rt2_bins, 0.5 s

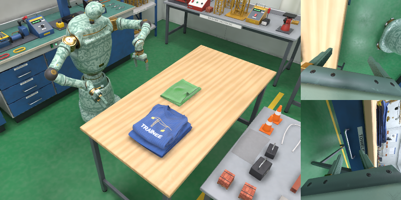R 535 -311 745, 90 -2 -44, 44 0 90, 51. L 568 83 902, 14 -1 -99, -99 2 -14, 110. Base. Camera 1745 -1211 2033, -49 58 -65, 77 64 -1

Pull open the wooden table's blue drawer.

0 128 125 126 128 124 127 144 128 128 128 128 128 128 0 128 128 128
